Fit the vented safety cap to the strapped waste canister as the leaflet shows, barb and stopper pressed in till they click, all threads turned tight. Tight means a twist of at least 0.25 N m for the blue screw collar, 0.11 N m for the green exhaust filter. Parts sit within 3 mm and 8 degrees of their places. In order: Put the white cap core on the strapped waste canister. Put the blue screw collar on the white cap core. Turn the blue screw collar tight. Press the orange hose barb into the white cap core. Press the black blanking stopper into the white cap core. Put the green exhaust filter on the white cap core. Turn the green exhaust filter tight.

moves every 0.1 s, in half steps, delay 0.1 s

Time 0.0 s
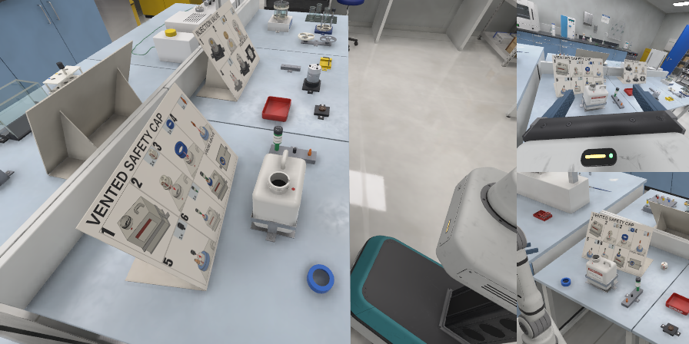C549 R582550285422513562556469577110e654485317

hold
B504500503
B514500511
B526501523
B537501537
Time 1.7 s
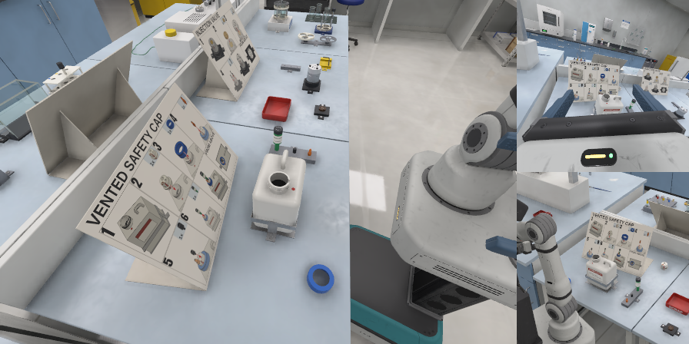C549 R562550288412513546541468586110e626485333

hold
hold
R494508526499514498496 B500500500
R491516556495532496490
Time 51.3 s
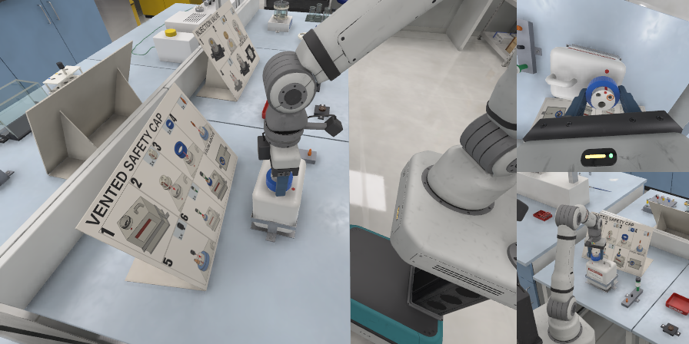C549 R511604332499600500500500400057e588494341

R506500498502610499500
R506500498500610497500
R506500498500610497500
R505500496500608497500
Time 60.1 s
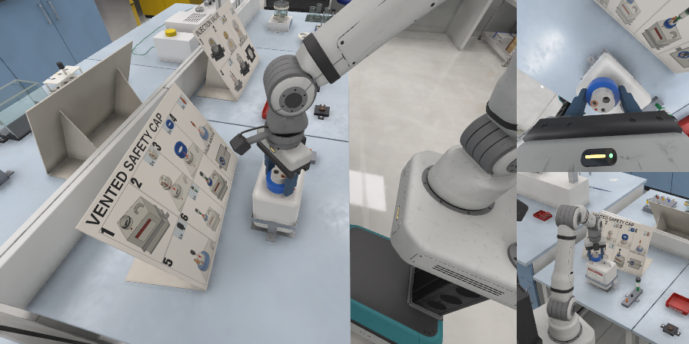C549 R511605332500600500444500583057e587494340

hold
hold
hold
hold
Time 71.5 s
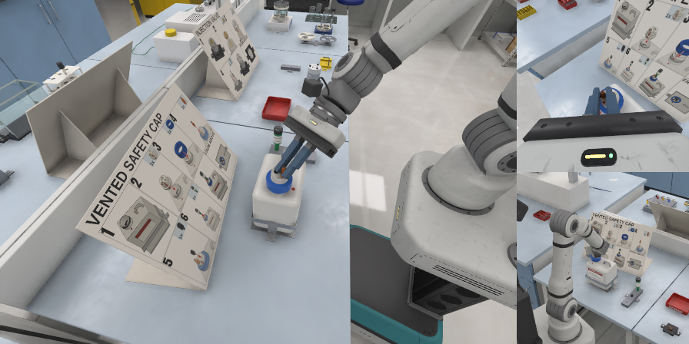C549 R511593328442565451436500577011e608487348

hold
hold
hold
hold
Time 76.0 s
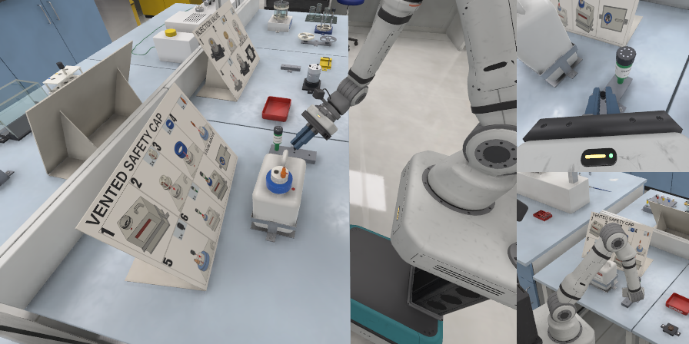C549 R527631391431563466456500590010e587507391

R489430441500472500500
R489422434502468499500
R491418433502468499500
R492416434502466499500
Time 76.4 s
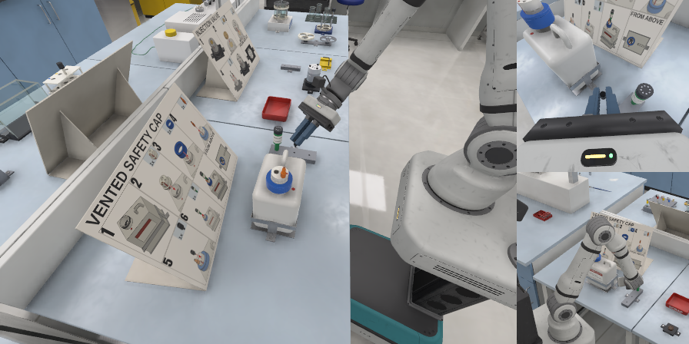C549 R525616379439564453439500579010e592498379

R493416436500466497500
R493418436500466497500
R491420433502468499500
R486426426500470500500
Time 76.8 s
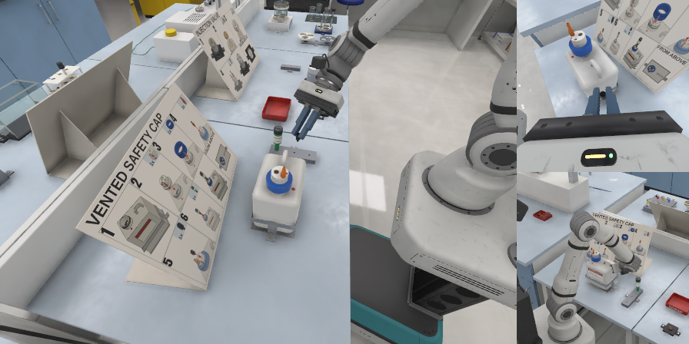C549 R524599365453566441422500563010e600491366

R482434424498472501500
R477450428497478502500
R476466433495484504500
R480480448494490502500
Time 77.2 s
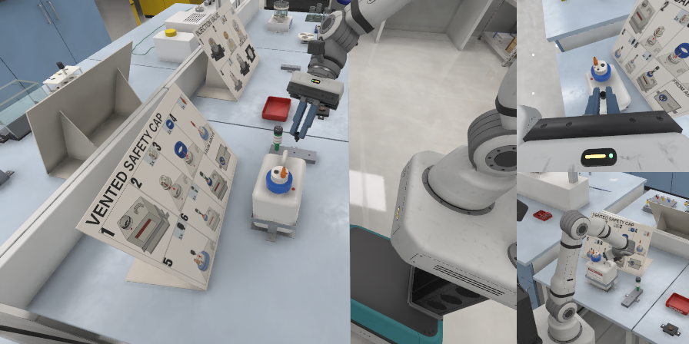C549 R520587350464565433412500548010e604489358

R487490465496494501500
R493496483
hold
hold
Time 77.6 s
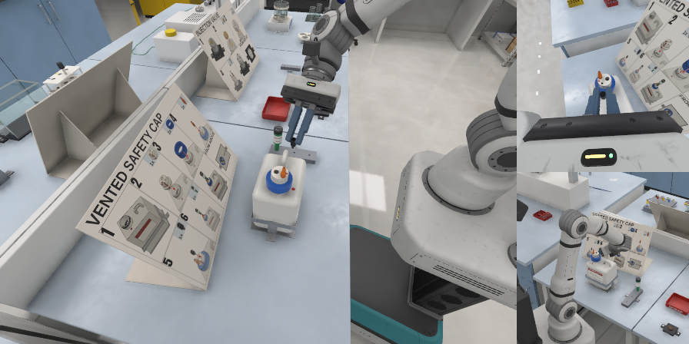C549 R518585343466563431410500544010e603489356

hold
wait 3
R493502483
R485504466
R483506456503500500500
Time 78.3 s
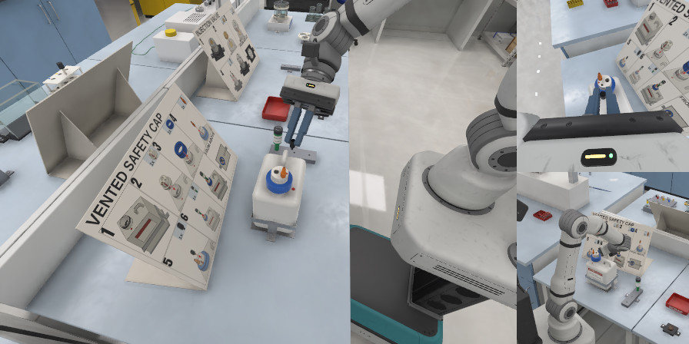C549 R517585341466563430410500544010e603489356

R481506457
R487506465
R491510477
R496512491
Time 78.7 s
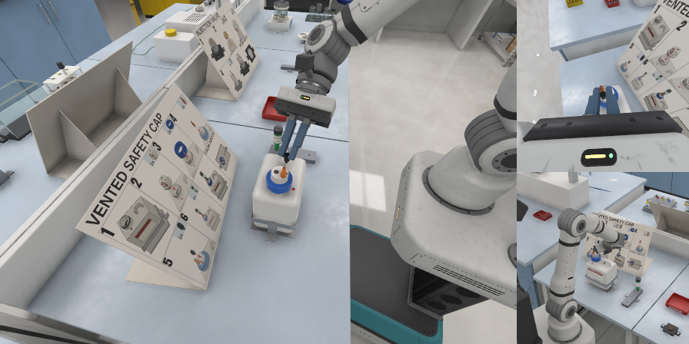C549 R514587333466564431410500544010e601489353

R498514497
R499514498
R502514499
R502514499
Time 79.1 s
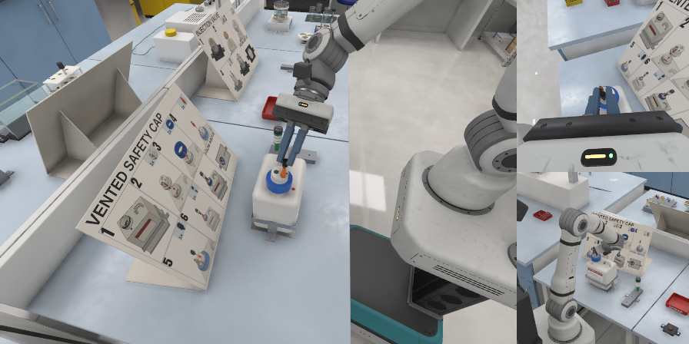C549 R513590332466564431410500544010e599490354

R500514500
hold
R500504500
hold
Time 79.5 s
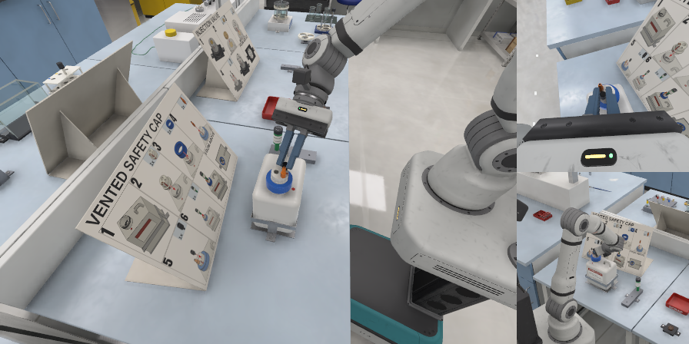C549 R513592332466564431410500544010e597490354

hold
R500504500
R500508500
R500510500
R500514500
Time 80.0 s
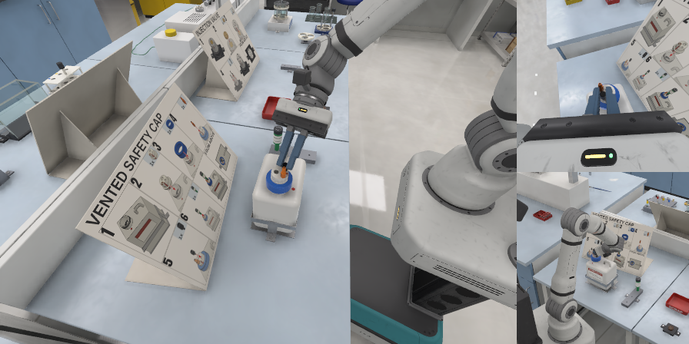C549 R513592332465563431410499544010e597490354

R500518500
R500522500
hold
hold
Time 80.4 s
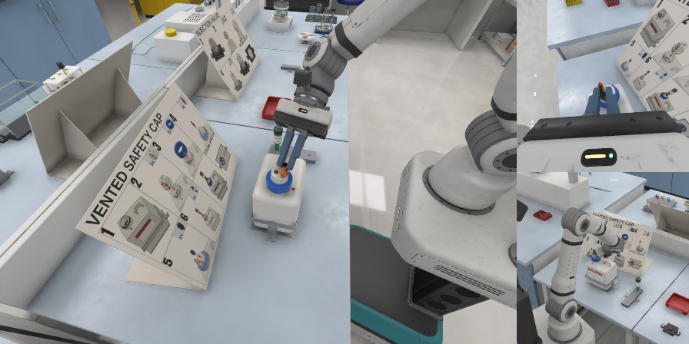C549 R513593332465562430410499544011e596491355

hold
R502512499
R502506499
R502500499
R500496500
hold
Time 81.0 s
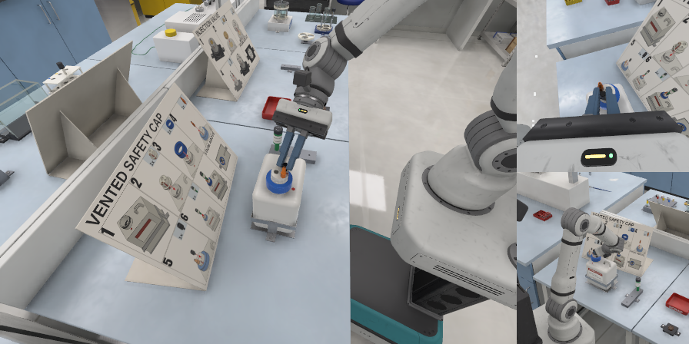C549 R513593332465564431410499544010e597491354

R500494500
hold
hold
R502494499500500500511
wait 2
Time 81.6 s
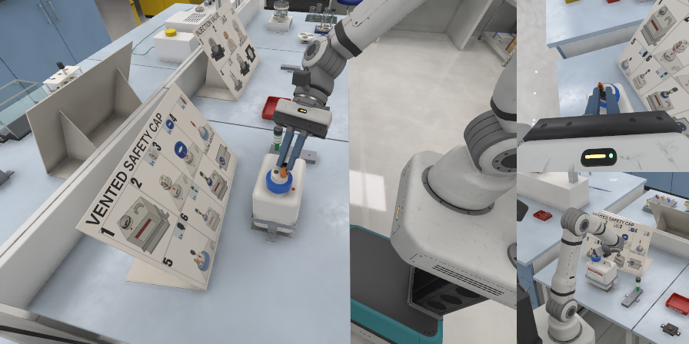C549 R513593332466564431410500544010e597490354

hold
hold
hold
R500502500
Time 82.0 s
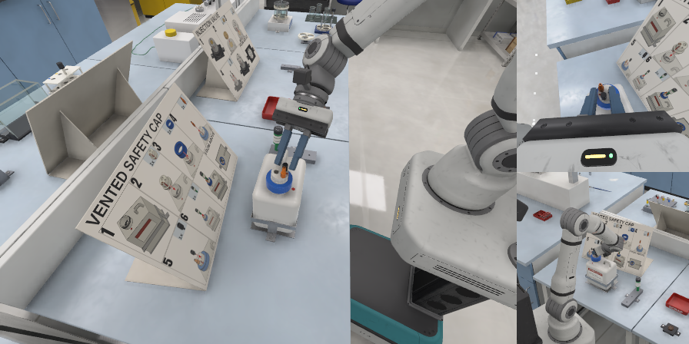C549 R513592332466564431410500544021e597490354

hold
hold
hold
R503478508
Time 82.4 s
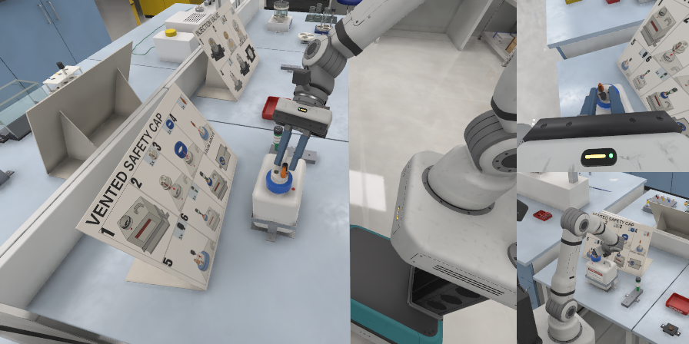C549 R513592332466564431410500544021e597490354

R508460519500498500500
R512456533506492498500
R510468547511484495505
R507492554517476493500
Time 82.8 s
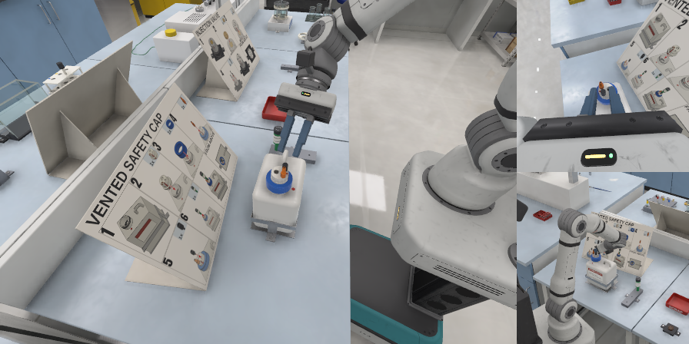C549 R515585337469566432409499541021e601489354

R505512555521472492507
R503524555523470494500
R501524556523470494504
R502524558524470495500
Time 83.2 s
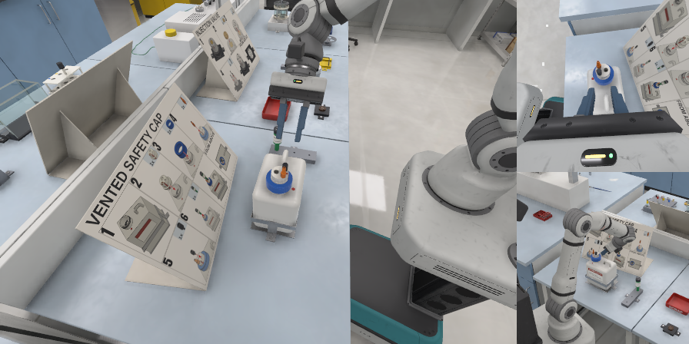C549 R516588349486577438402499522033e597491357

R502522558525470497503
R504522556523470498500
R502524558524470500503
R499524557524470500500
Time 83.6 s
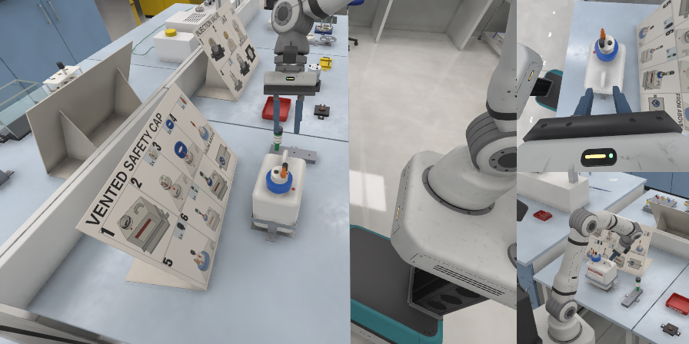C549 R516592361499587450400499500039e591493360

R499522557526470501503
R499522557524470502500
R499522557524470505503
R498522558524470505500
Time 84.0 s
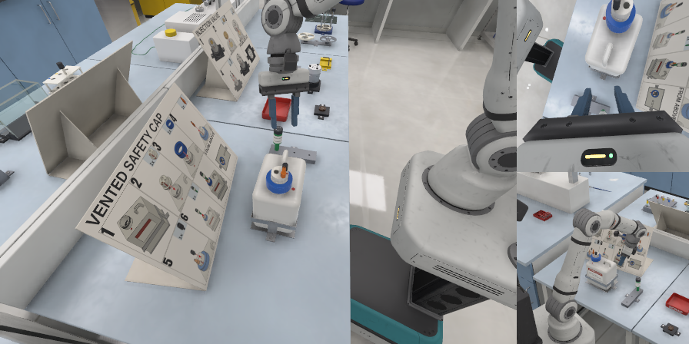C549 R516597373507594467402500479045e587496362

R498520558523470508503
R496522560523470508500
R498524558523470511503
R496528560523470511500
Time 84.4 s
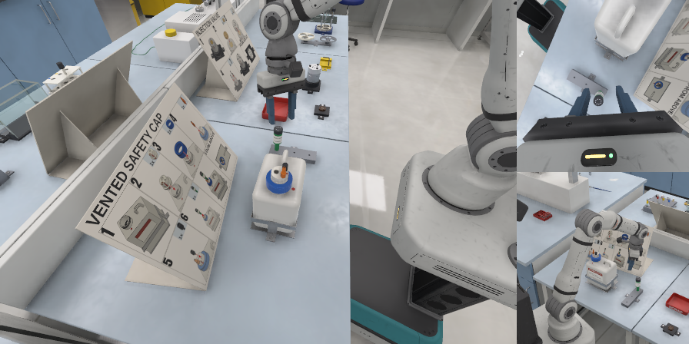C549 R515602385507598484409500458051e585497363

R497534557521472512500
R496546545517476510500
R498558531512484506500
R499562516505492504500
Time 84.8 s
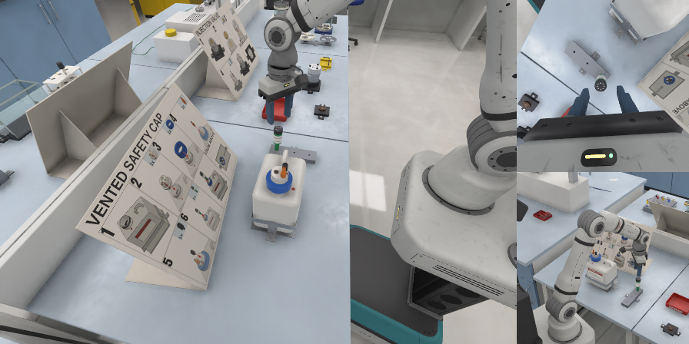C549 R514610396501600498419500442051e583498365

R499562506502496503503
R500558500501500502500
R502554499
R502548499
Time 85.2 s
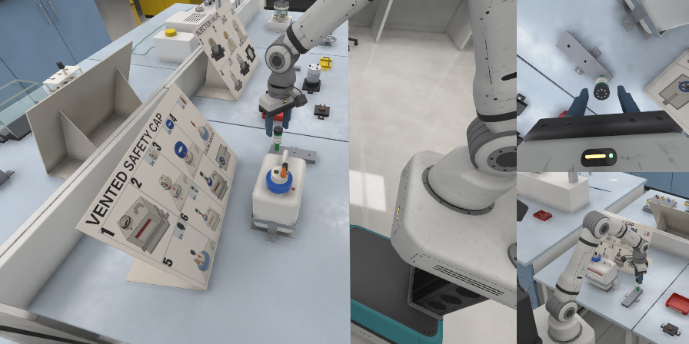C549 R514623397500600500420500440054e578502368

R500540500
R500524500
hold
hold
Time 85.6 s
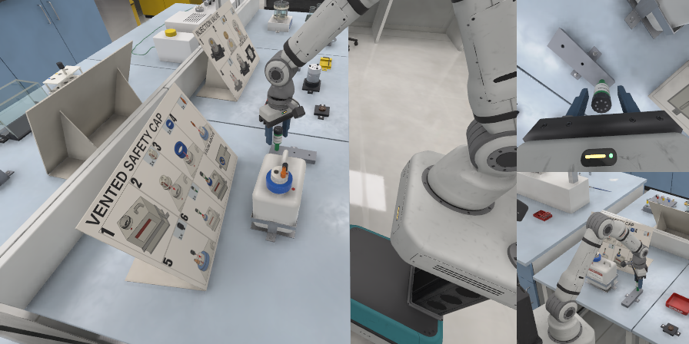C549 R514630397500600500420500440054e573505370

hold
R503500500
R506500501500500500460
R503498500500500500460
R500498500500500500460
